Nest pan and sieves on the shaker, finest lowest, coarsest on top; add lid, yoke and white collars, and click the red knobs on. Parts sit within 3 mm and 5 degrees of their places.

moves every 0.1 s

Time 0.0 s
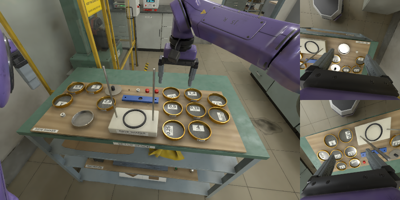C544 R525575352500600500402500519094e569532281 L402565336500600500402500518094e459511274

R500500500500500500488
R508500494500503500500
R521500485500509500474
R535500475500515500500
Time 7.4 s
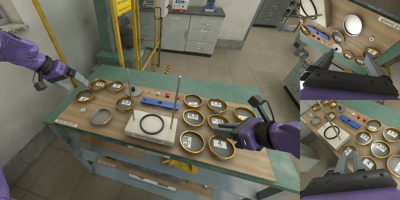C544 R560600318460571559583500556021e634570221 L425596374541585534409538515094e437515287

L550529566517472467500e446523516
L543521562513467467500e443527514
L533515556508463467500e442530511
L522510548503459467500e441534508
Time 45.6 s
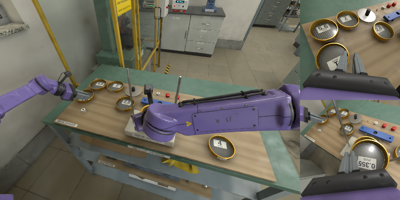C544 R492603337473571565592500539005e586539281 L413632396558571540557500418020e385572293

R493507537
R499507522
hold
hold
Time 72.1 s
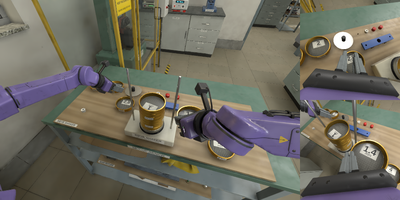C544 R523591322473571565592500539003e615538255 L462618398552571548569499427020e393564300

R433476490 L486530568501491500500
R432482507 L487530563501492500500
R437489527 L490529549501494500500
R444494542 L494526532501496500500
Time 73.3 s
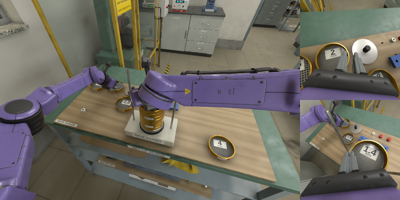C544 R491586344472571565592500540003e584533278 L458632422546571553576500435020e411576313

hold
R500503500
R501506500 L500501500
R501508500 L500506500
R501509500 L500513501
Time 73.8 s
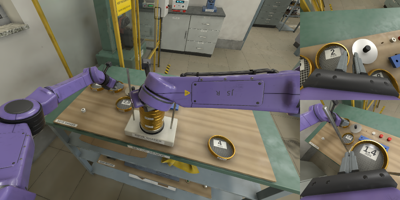C544 R491588344472571565592500540003e584534279 L458632422546571553576500435020e411576313

R500507500 L501515501
R500505500 L500514501
L500508500
hold
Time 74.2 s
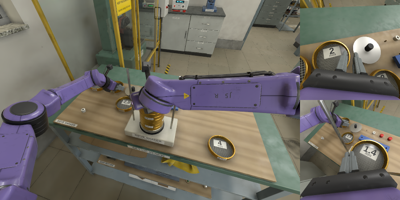C544 R491590345472571565592500540003e584534279 L458637422546571553576500435020e413579313

hold
R500501500500500500517 L500500500500499500480
hold
hold
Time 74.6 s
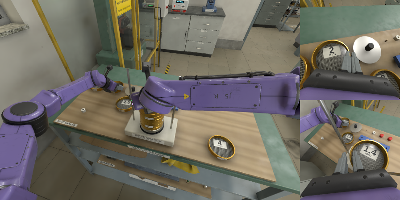C544 R491590345472571565592500540020e584534279 L458637422546571554576500435005e413579313

hold
hold
hold
R503485496 L500484498
R509473491500499500500 L501469493500501500500
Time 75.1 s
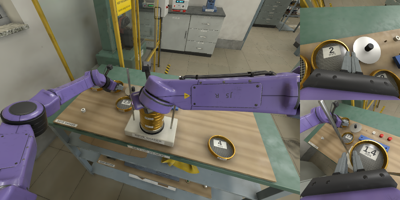C544 R492588344472571565592500540020e584534278 L458635422546571554576500435005e412578313

R526472483500497500500 L504457479
R544483475500494500500 L508454461500503501500
R557498471500493500500 L511457445500504501500
R563510470500492500500 L514463436500504500500
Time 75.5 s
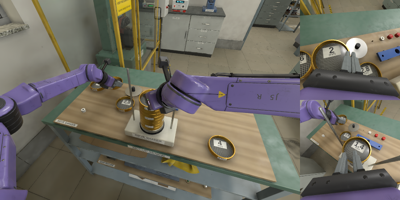C544 R505583337468570564589499545020e596533271 L460622411547571553575501433005e402568308

R562524471499492500500 L514467431500505500500
R559534473499492500500 L514470430
R557542476499492500500 L514470429499505500500
R557545478499492500500 L515470429499505500500
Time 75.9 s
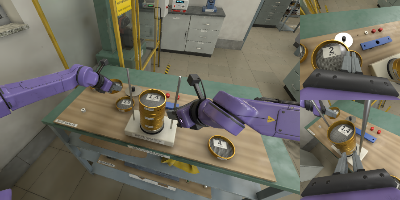C544 R523593329463570560585500553020e616543259 L463612389549570551572501430005e389561295

R557546479499492500500 L515470429499505500500
R557546480500493500500 L515469430499505500500
R556546481500493500500 L514470430500505500500
R556545481500493500500 L514469430500505500500
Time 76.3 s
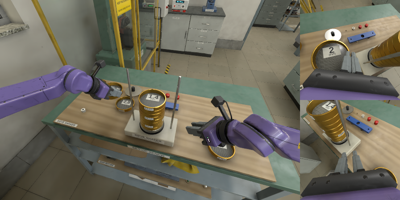C544 R541607323458570557580500560020e629558243 L467602367552571549568500427005e380561283

R556545481499493500500 L514470430500505500500
R556545482499493499500 L515469430
R554545482500493499500 L516470431499504500500
R550544484500493499500 L519469432499505500500
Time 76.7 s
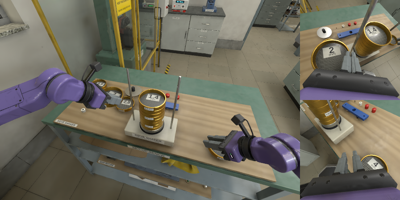C544 R559621317454570554575500566020e634573223 L472592345554570547565500424005e374566274

R538539487500495500500 L527470437500505501500
R525532492 L537470443500505501500
R513521496500498500500 L549473454500505501500
R507512498 L558477467499505500500
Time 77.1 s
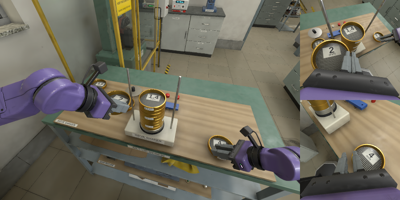C544 R567631314451570552573500568020e634580213 L483583328555571544562500421005e375561274

L566484486500505500500
L569491504500505500500
L566496522500505499500
L558499534500505499500
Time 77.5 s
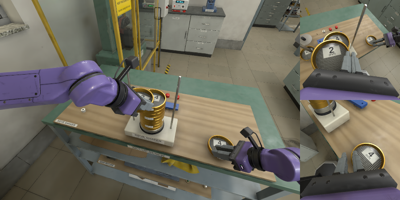C544 R567632314451570552573500569020e633580213 L504580329557571541558500418005e388543285

L543503534
L529507527
L516506517501501499500
hold
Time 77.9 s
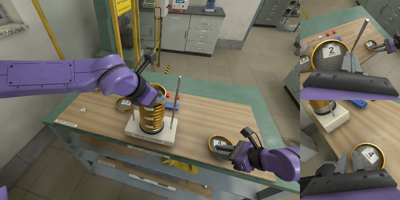C544 R567632314451571552573500569020e634580213 L513582337559571539556500417005e399539293

hold
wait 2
L500500500
L500501500
L500503500
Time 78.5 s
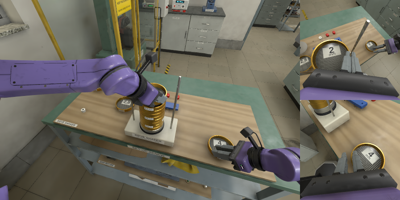C544 R567632314451570552573500569020e634580213 L513582338559571539556500417005e400539294

L500506500
L500508500
L500509500
L500507500
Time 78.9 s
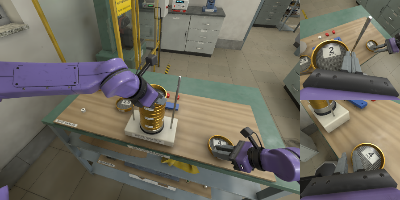C544 R567632314451570552573500569020e634580213 L514584338559571539555500417005e400540295

L500505499500500500515
hold
hold
L499501500
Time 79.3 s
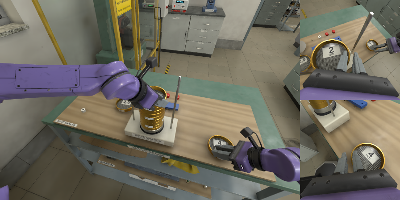C544 R567632314451570552573500569020e634580213 L513586338559571539555500417020e400540295

hold
hold
L500500500
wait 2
L497486499
L490474498
L471473499
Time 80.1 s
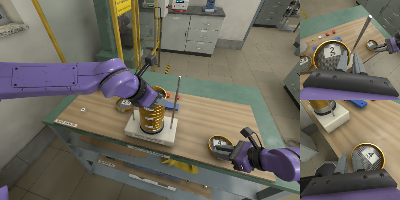C544 R567632314451570552573500569020e633580213 L512583338559571539556500417020e399540294

L452482502
L437496505
L431509507
L434523508
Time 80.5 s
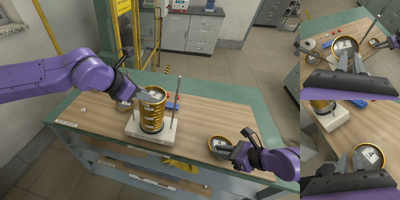C544 R567632314451570552573500569020e634580213 L496579339559570540556500417020e386548285

L439535511
L448543518
L456549526
L464552535499499501500
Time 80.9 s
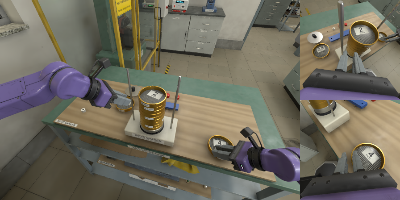C544 R567632314451570552573500569020e634580213 L479591344559570539555500417020e376562277

L471553542
L482553546
L493552549
L502552550501499500500
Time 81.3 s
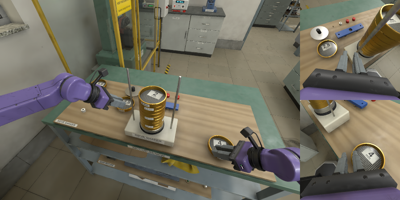C544 R567632314451570552573500569020e634580213 L472607358559571539556499417020e378564280

L508552551
L511551549
L512548545
L509541534
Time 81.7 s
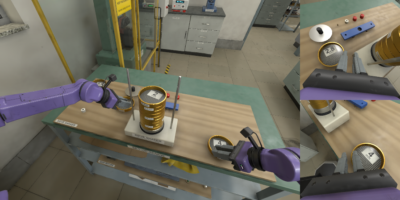C544 R567632314451570552573500569020e634580213 L475623373559571539556500417020e386563293

L506533522
L503521511
hold
hold
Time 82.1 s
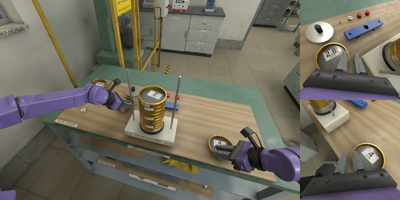C544 R567632314451570552573500569020e634580213 L476632379559571540556500417020e390566298

hold
hold
L501507501
L501513502
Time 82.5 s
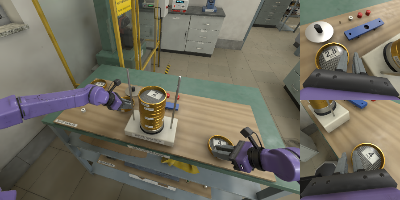C544 R567632314451570552573500569020e634580213 L476633379558571540556500417020e391566298

L501516502
L500514501
L500509500
hold
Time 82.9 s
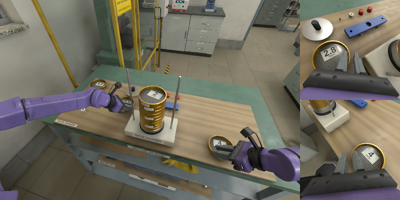C544 R567632314451570552573500569020e634580213 L476637379559571540556500417020e392568299

hold
L500500500500500500480
L500500500
hold
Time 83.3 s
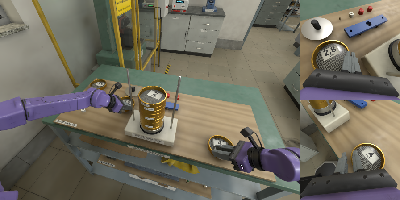C544 R567632314451570552573500569020e634580213 L476637379559571540556500417002e392568299

hold
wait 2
L500486499
L499471496
L498455486
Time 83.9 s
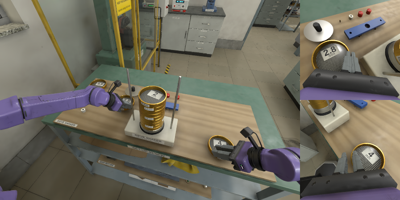C544 R567632314451570552573500569020e634580212 L476632379559571540557500418002e391567298

L496448472
L494447460
L493449452
L492452447
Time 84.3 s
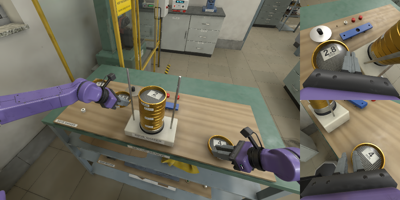C544 R567632314451570552573500569020e634580213 L474616367558570540557500418002e384562289

L492453445
L493454444
L494454444
L498454445
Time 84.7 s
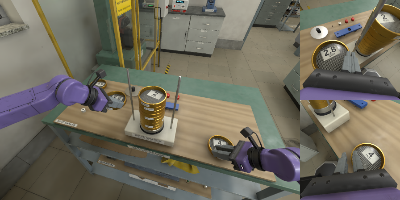C544 R567632314451570552573500569020e634580213 L471601350559570540557500418002e375566276

L504453445
L513453447
L521453450
L530454455
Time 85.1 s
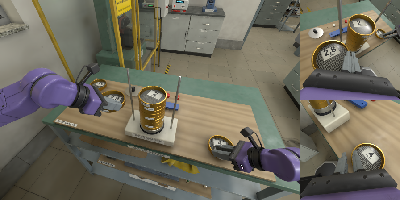C544 R567632314451570552573500569020e634580213 L475586334559570540557500418002e373568270

L538456462500501501500
L549464472
L558474483
L564485498
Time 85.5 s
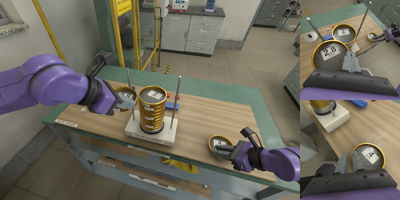C544 R567632314451570552573500569020e634580213 L490576325558571540556501417002e378554276

L566493512500501499500
L561499526
L553503535
L539507533500501499500
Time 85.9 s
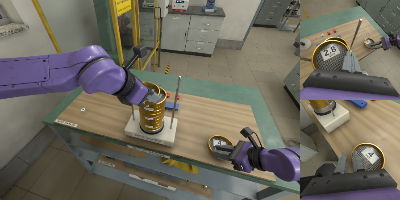C544 R567632314451570552573500569020e633580213 L508575333558571539556500417002e393539287

L526509526
L514507515
L507504508
hold
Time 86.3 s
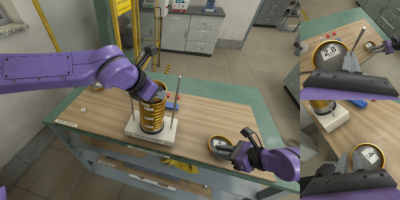C544 R567632314451570552573500569020e634580213 L513577338559571539555500417002e400537293

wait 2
L500500500
hold
L499502500
R500501500 L499505500
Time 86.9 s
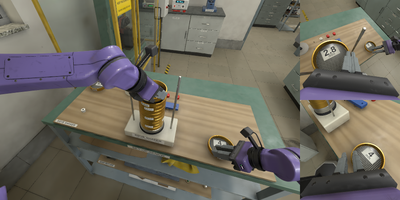C544 R567632314451570552573500569020e634580213 L513578338559571539555500417002e400537293

R500507500 L500508500
R500513500 L500509500
R500516500 L500507500
R500514499 L500505500
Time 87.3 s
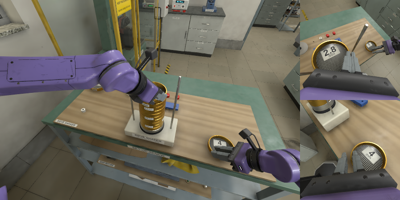C544 R567635314451570552573500569020e634580213 L513580338559571539555500417002e400538293

R500509499
hold
hold
R500500500500500500480 L500501499500500500518
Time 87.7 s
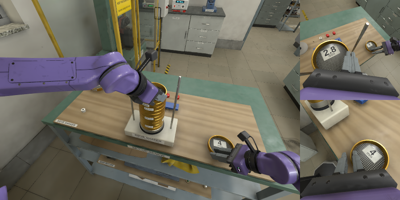C544 R567637314451570552573500569020e634580214 L513581338559571539555500417002e400538293

hold
hold
L500500500
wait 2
R499484501 L495486499
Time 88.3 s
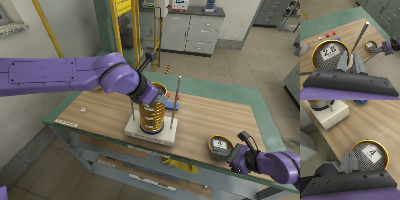C544 R567637314451570552573500569004e634580214 L513581338559571539555500417020e400538293

R497467501 L488474498500499500500
R491448503 L469473500500496500500
R484436505 L449482502500493500500
R476431507 L434496505500491500500
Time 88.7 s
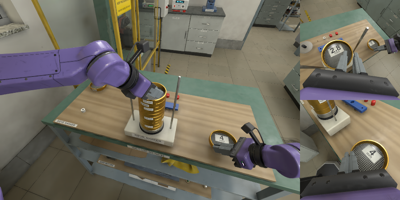C544 R565624315451570552573500569004e633579214 L506574338558571541558500419020e394539289

R471429509 L427507509500489500500
R468430510500499500500 L430518517500489500500
R468429510 L435526525499489500500
R468430510500499500500 L442531535499489501500
